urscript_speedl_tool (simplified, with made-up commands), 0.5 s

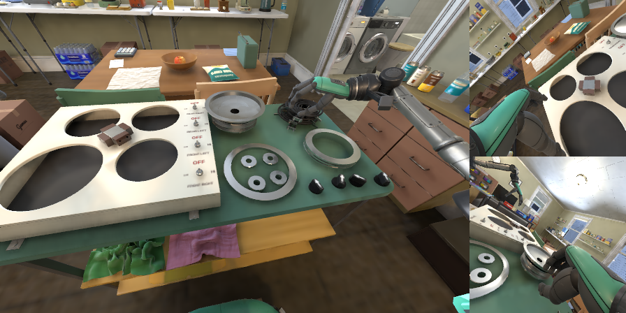R 206 272 468, -57 82 11, -78 -58 24, 26, tips 15 27 124, 21 67 125, 4 67 126, -12 68 122, -28 70 109. L -444 172 254, 0 100 0, 17 0 -99, 96, tips 15 12 123, 21 -106 124, 4 -106 125, -13 -107 122, -28 -104 102. Base. Head -10 33. Camera 1195, 3 73 68, 100 -4 0

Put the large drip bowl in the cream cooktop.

right: speedl(in_tool([0.000, 0.000, 0.000, 0.00, 0.00, 0.00]), a=5)
right: rq_move(187)
right: set_thumb([0.000, 0.000, 0.000])
right: set_index([0.000, 0.000, 0.000])
right: set_middle([0.000, 0.000, 0.000])
right: set_ring([0.000, 0.000, 0.000])
right: set_little([0.000, 0.000, 0.000])
left: speedl(in_tool([0.000, 0.000, 0.000, 0.00, 0.00, 0.00]), a=5)
left: rq_move(0)
left: set_thumb([0.000, 0.000, 0.000])
left: set_index([0.000, 0.000, 0.000])
left: set_middle([0.000, 0.000, 0.000])
left: set_ring([0.000, 0.000, 0.000])
left: set_little([0.000, 0.000, 0.000])
set_base([0.089, 0.100, 0.051])
set_head([0.00, 0.00])
